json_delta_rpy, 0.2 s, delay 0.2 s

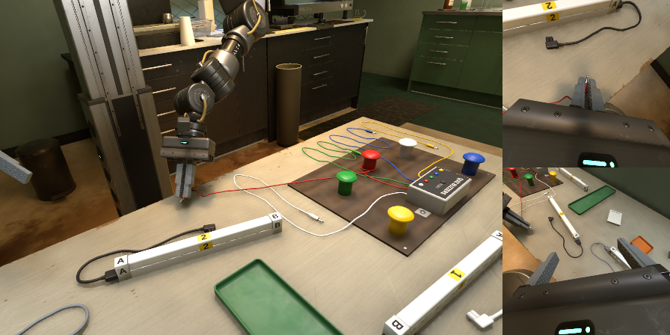R 424 -356 186, 71 47 -52, 68 -66 33, 110. L 429 -67 34, 38 -49 -79, -79 -62 0, 7. Base. Camera 956 -296 407, -67 54 -50, 65 76 -4

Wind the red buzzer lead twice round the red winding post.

{"left": {"position": {"x": -1.9, "y": -4.1, "z": -3.6}, "rotation": {"roll": 0.1, "pitch": 0.0, "yaw": -0.5}, "grip": 0.00}}
